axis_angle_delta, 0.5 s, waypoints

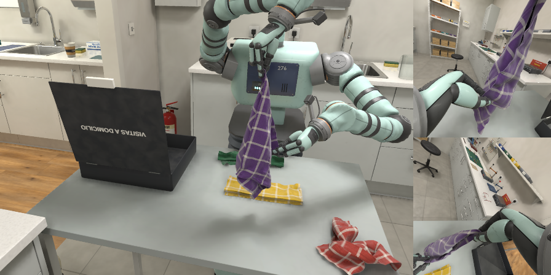R 558 -27 417, 1 0 -100, 63 -77 0, 0, tips 13 35 106, 15 43 106, 6 37 54. L 545 27 209, 0 -87 -49, -100 0 0, 0, tips 12 -32 105, 14 -45 106, 5 -37 54. Base. Camera 1310 -8 598, -89 -18 -43, -20 98 1

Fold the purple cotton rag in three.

right position: 0.7 -1.6 -1.7; rotation: 0.31 -0.47 -0.83 3.6; thumb: 0.1 1.2 -0.4; index: 0.0 -0.8 -0.4; middle: 0.0 0.0 0.0
left position: 1.2 3.6 1.9; rotation: 1.00 -0.01 0.00 9.0; gripper: 0.0; thumb: 0.1 -1.1 -0.4; index: 0.2 1.1 -0.4; middle: 0.0 0.0 0.0
base: 0.0 0.0 0.0
